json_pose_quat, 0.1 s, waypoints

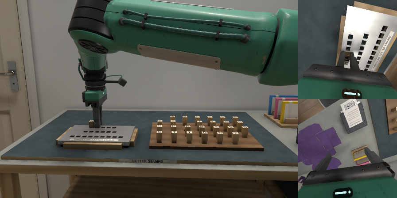R 574 64 246, 0 0 -100, 0 100 0, 110. L 374 839 52, 1 -1 -100, -97 -24 -1, 16. Base. Camera -357 418 320, 93 30 -22, 30 -95 -1
{"right": {"position": [0.574, 0.064, 0.246], "rotation": [0.001, 0.000, -1.000, 0.001], "gripper": 0.110}, "left": {"position": [0.374, 0.839, 0.052], "rotation": [0.001, -0.789, 0.615, -0.006], "gripper": 0.016}, "base": [0.000, 0.000, 0.000]}

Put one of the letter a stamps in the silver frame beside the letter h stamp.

{"right": {"rotation": [0.001, 0.000, -1.000, 0.000]}, "left": {"rotation": [-0.003, -0.787, 0.617, -0.007], "gripper": 0.033}}
